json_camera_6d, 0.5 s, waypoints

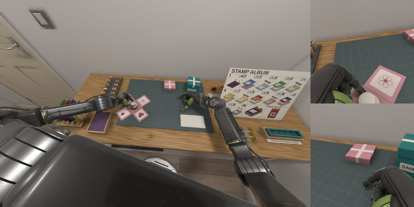R 176 -5 704, -65 44 61, -1 -82 57, 58, tips 15 -3 124, 16 97 125, 6 44 74, -10 40 66, -22 40 59. L -154 1 691, 51 46 73, 8 82 -57, 14, tips 15 -26 124, 16 -66 125, 6 -45 65, -10 -43 58, -22 -42 52. Base. Head 19 55. Camera 614, 0 -57 -82
{"right": {"position": [0.176, -0.005, 0.704], "rotation": [-0.757, -0.366, -0.541, -0.015, -0.819, 0.574], "gripper": 0.058, "thumb": [0.015, -0.003, 0.124], "index": [0.016, 0.097, 0.125], "middle": [0.006, 0.044, 0.074], "ring": [-0.010, 0.040, 0.066], "little": [-0.022, 0.040, 0.059]}, "left": {"position": [-0.154, 0.001, 0.691], "rotation": [0.859, -0.344, -0.378, 0.079, 0.820, -0.567], "gripper": 0.014, "thumb": [0.015, -0.026, 0.124], "index": [0.016, -0.066, 0.125], "middle": [0.006, -0.045, 0.065], "ring": [-0.010, -0.043, 0.058], "little": [-0.022, -0.042, 0.052]}, "base": [0.000, 0.000, 0.000], "head": [0.333, 0.960]}

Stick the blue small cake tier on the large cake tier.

{"right": {"position": [0.176, -0.004, 0.705], "rotation": [-0.757, -0.366, -0.541, -0.015, -0.818, 0.575], "gripper": 0.058, "thumb": [0.015, -0.003, 0.124], "index": [0.016, 0.097, 0.125], "middle": [0.006, 0.044, 0.074], "ring": [-0.010, 0.041, 0.066], "little": [-0.021, 0.040, 0.059]}, "left": {"position": [-0.156, 0.009, 0.698], "rotation": [0.861, -0.345, -0.375, 0.080, 0.819, -0.569], "gripper": 0.000, "thumb": [0.016, -0.041, 0.121], "index": [0.017, -0.052, 0.121], "middle": [0.006, -0.045, 0.063], "ring": [-0.010, -0.043, 0.056], "little": [-0.021, -0.042, 0.052]}, "base": [0.000, 0.000, -0.001], "head": [0.327, 0.960]}
